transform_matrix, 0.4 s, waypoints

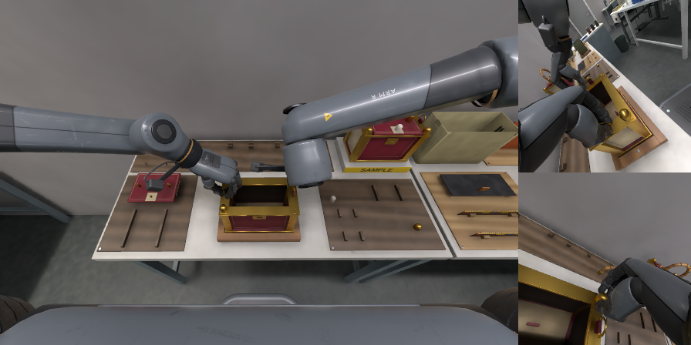R 439 -90 929, 0 0 -100, 97 -26 0, 11, tips 17 33 123, 25 62 124, 6 59 124, -13 41 59. L 393 87 927, 1 0 -100, 0 100 0, 0, tips 16 -37 123, 24 -52 124, 6 -53 124, -14 -43 56. Base. Head 0 55. Camera 121 0 1405, 57 0 -82, 0 -100 0
right matrix: 0.257 0.966 -0.003 0.439 0.966 -0.257 0.003 -0.090 0.002 -0.004 -1.000 0.929; gripper: 0.011; thumb: 0.017 0.033 0.123; index: 0.025 0.062 0.124; middle: 0.006 0.059 0.124; ring: -0.013 0.041 0.059
left matrix: -1.000 -0.001 0.005 0.393 -0.001 1.000 -0.004 0.087 -0.005 -0.004 -1.000 0.927; gripper: 0.000; thumb: 0.016 -0.037 0.123; index: 0.024 -0.052 0.124; middle: 0.006 -0.053 0.124; ring: -0.014 -0.043 0.056
base: 0.000 0.000 0.000
head: -0.001 0.960

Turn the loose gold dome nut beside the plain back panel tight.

right matrix: 0.879 0.476 -0.003 0.442 0.476 -0.879 -0.006 -0.091 -0.006 0.004 -1.000 0.928; gripper: 0.000; thumb: 0.019 0.046 0.119; index: 0.024 0.055 0.122; middle: 0.006 0.053 0.121; ring: -0.013 0.042 0.057
left matrix: -1.000 -0.006 0.002 0.394 -0.006 1.000 -0.002 0.088 -0.002 -0.002 -1.000 0.922; thumb: 0.024 -0.074 0.103; index: 0.022 -0.031 0.112; middle: 0.006 -0.035 0.114; ring: -0.013 -0.043 0.056
head: 0.001 0.960
